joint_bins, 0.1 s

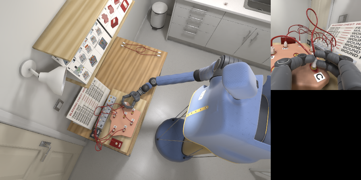R joints 1 25 -28 96 -30 12 101, 673 36 894, 50 87 -6, 87 -49 9, 0, tips 0 -13 159, 15 6 161, -15 11 161. Torso joints 916. Base. Camera 389 439 2438, 14 -35 -93, -93 -37 0

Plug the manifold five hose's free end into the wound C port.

128 128 128 127 129 131 126 0 128 128 128 128 128 128 128 128 128 128 128 128 128
